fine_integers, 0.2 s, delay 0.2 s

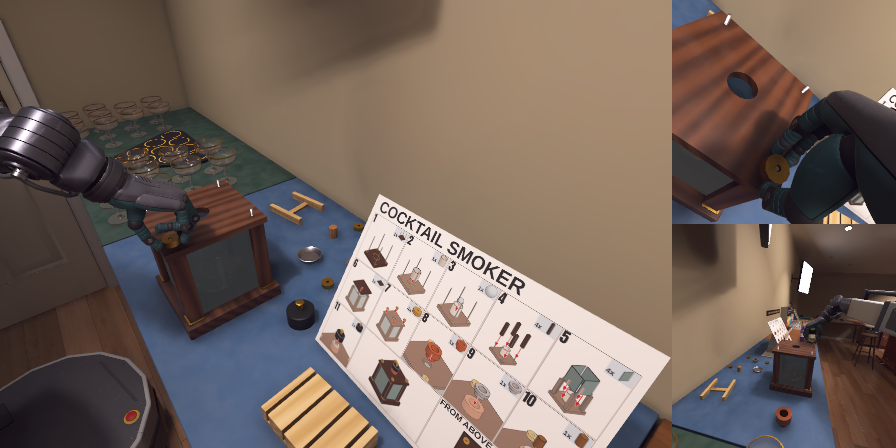R 309 -591 1081, 0 -1 -100, 97 -25 0, 25, tips 15 25 121, 24 65 123, 6 64 122, -9 31 78, -18 32 70. Base. Camera 71 -1134 1457, 64 52 -56, 61 -79 -2
30917,-59096,108066,24750,19232,-97,2467,1535,2500,12142,2354,6538,12264,631,6396,12247,-873,3121,7818,-1846,3242,6981,0,0,0

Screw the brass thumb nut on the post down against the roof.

30828,-59005,108103,30393,7653,-30,519,1695,4361,11635,2256,5607,12095,545,5506,11955,-862,2952,7196,-1608,3086,6345,16,8,0
